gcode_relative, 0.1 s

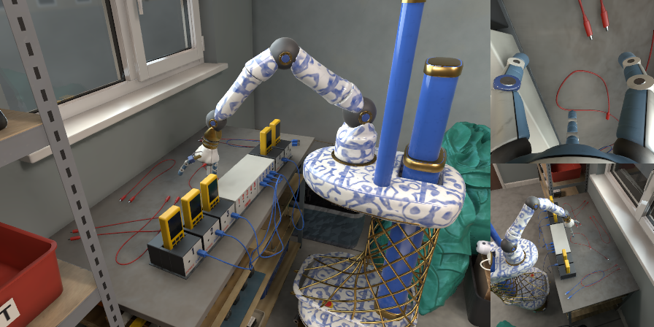R 577 249 836, 29 11 -95, 76 -62 16, 142, tips 0 -78 148, 71 41 146, -71 41 147. Base. Camera -125 1176 1501, 42 -78 -47, -89 -46 -4

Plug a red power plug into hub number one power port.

G91 G1 X-1.6 Y-1.0 Z5.0
